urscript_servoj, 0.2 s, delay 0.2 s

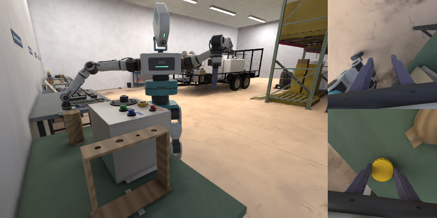R joints 73 91 -134 56 -45 43 -129, 172 -737 39, 1 0 -100, 96 -26 1, 57. L joints 130 50 -122 97 -66 88 -69, 462 290 389, 0 0 -100, 95 -33 0, 47. Torso joints 397. Base. Camera 1362 -122 522, -95 10 -28, 11 99 -2
servoj([1.2744, 1.5830, -2.3355, 0.9831, -0.7818, 0.7551, -2.2601]) # right
rq_move(141) # right
servoj([2.2714, 0.8724, -2.1288, 1.6970, -1.1457, 1.5313, -1.2118]) # left
rq_move(162) # left
set_torso([0.397])
set_base([0.000, 0.000, 0.0000])

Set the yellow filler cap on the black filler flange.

servoj([1.1528, 1.8538, -1.8409, 1.3370, -1.2482, 0.9579, -2.0760]) # right
rq_move(161) # right
set_base([0.000, 0.000, 0.0004])
